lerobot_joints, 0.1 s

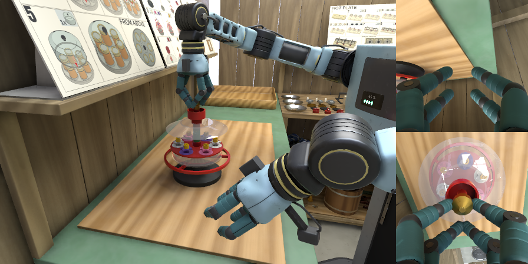R joints 107 27 -92 59 -80 102 70, 584 -196 256, 0 0 -100, -80 60 0, 21, tips 19 -18 129, 19 19 131, -19 5 130, -19 -4 130. L joints 81 53 -83 92 -86 49 75, 610 152 146, 43 -52 -74, 77 64 0, 24, tips 18 20 131, 19 -20 131, -19 -20 131, -19 21 131. Torso joints 647. Base. Camera 731 470 427, -22 -91 -36, -97 23 -1
{"right_j1.pos": 106.6, "right_j2.pos": 27.1, "right_j3.pos": -91.6, "right_j4.pos": 59.3, "right_j5.pos": -80.1, "right_j6.pos": 102.4, "right_j7.pos": 69.7, "right_grip.pos": 18, "right_thumb_x.pos": 18.8, "right_thumb_y.pos": -17.7, "right_thumb_z.pos": 129.5, "right_index_x.pos": 18.6, "right_index_y.pos": 19.0, "right_index_z.pos": 130.5, "right_middle_x.pos": -18.6, "right_middle_y.pos": 5.5, "right_middle_z.pos": 130.3, "right_ring_x.pos": -18.6, "right_ring_y.pos": -3.5, "right_ring_z.pos": 130.5, "left_j1.pos": 81.2, "left_j2.pos": 52.6, "left_j3.pos": -82.7, "left_j4.pos": 92.3, "left_j5.pos": -85.6, "left_j6.pos": 48.9, "left_j7.pos": 75.4, "left_grip.pos": 22, "left_thumb_x.pos": 18.5, "left_thumb_y.pos": 20.3, "left_thumb_z.pos": 130.6, "left_index_x.pos": 18.6, "left_index_y.pos": -20.4, "left_index_z.pos": 130.8, "left_middle_x.pos": -18.6, "left_middle_y.pos": -19.9, "left_middle_z.pos": 131.1, "left_ring_x.pos": -18.6, "left_ring_y.pos": 20.7, "left_ring_z.pos": 131.0, "t1.pos": 647.3, "forward.pos": 0.0, "left.pos": 0.0, "turn_left.pos": 0.0}

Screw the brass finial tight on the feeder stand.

{"right_j1.pos": 107.0, "right_j2.pos": 26.7, "right_j3.pos": -92.6, "right_j4.pos": 57.4, "right_j5.pos": -79.7, "right_j6.pos": 102.1, "right_j7.pos": 93.5, "right_grip.pos": 5, "right_thumb_x.pos": 18.3, "right_thumb_y.pos": 12.2, "right_thumb_z.pos": 112.1, "right_index_x.pos": 18.6, "right_index_y.pos": -25.2, "right_index_z.pos": 98.7, "right_middle_x.pos": -18.6, "right_middle_y.pos": -34.8, "right_middle_z.pos": 92.8, "right_ring_x.pos": -18.6, "right_ring_y.pos": 37.5, "right_ring_z.pos": 91.8, "left_j1.pos": 81.3, "left_j2.pos": 52.7, "left_j3.pos": -82.7, "left_j4.pos": 92.5, "left_j5.pos": -85.7, "left_j6.pos": 48.9, "left_j7.pos": 75.5, "left_grip.pos": 22, "left_thumb_x.pos": 18.5, "left_thumb_y.pos": 19.9, "left_thumb_z.pos": 130.7, "left_index_x.pos": 18.6, "left_index_y.pos": -20.2, "left_index_z.pos": 130.7, "left_middle_x.pos": -18.6, "left_middle_y.pos": -20.3, "left_middle_z.pos": 131.2, "left_ring_x.pos": -18.6, "left_ring_y.pos": 20.8, "left_ring_z.pos": 131.0, "t1.pos": 647.4, "forward.pos": -0.1, "left.pos": 0.0, "turn_left.pos": 0.0}
